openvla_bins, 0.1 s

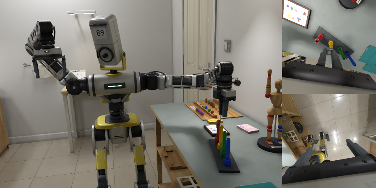R -415 -90 1102, 5 97 24, -99 8 -11, 110. L 379 89 1099, 5 97 25, 25 23 -94, 18. Base. Camera 559, -5 -97 -24

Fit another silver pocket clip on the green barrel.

128 128 128 128 128 128 255 125 132 112 128 129 128 0 128 128 128
